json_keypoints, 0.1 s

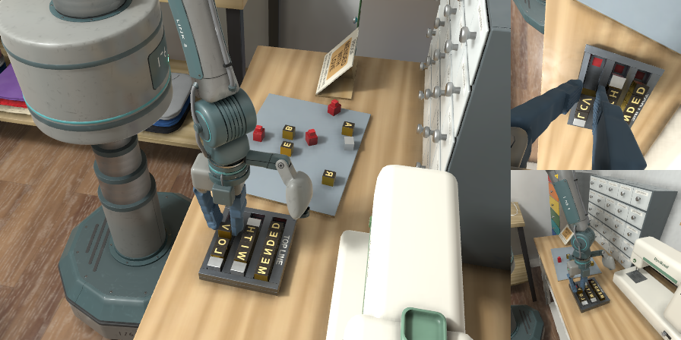R 375 -418 809, 1 0 -100, 99 -17 1, 23. Camera 489 -1059 1581, -8 71 -70, 100 9 -2
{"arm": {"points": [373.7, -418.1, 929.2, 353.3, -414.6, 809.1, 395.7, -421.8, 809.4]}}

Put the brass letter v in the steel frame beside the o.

{"arm": {"points": [373.9, -418.8, 928.6, 364.9, -417.3, 808.5, 384.7, -420.6, 808.7]}}
